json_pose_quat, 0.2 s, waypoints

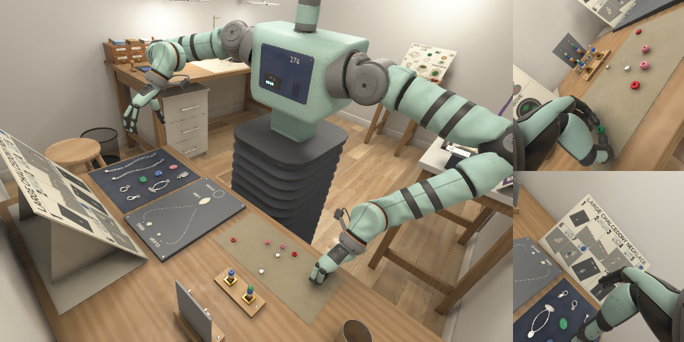R 414 -216 219, 0 0 -100, 100 0 0, 81, tips 13 -10 103, 18 89 104, 3 90 105. L 293 369 -3, 0 0 -100, -99 16 0, 10, tips 14 -23 90, 15 -55 91, 6 -37 62. Base. Camera 727 472 582, -63 -52 -57, -69 72 10
{"right": {"position": [0.414, -0.216, 0.219], "rotation": [0.001, -0.707, -0.707, 0.001], "gripper": 0.081, "thumb": [0.013, -0.010, 0.103], "index": [0.018, 0.089, 0.104], "middle": [0.003, 0.090, 0.105]}, "left": {"position": [0.293, 0.369, -0.003], "rotation": [0.001, -0.648, 0.762, 0.000], "gripper": 0.010, "thumb": [0.014, -0.023, 0.090], "index": [0.015, -0.055, 0.091], "middle": [0.006, -0.037, 0.062]}, "base": [0.000, 0.000, 0.000]}

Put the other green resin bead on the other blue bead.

{"left": {"position": [0.293, 0.370, -0.003], "rotation": [0.001, -0.647, 0.762, 0.000], "gripper": 0.005, "thumb": [0.014, -0.026, 0.090], "index": [0.015, -0.050, 0.091], "middle": [0.006, -0.037, 0.061]}}
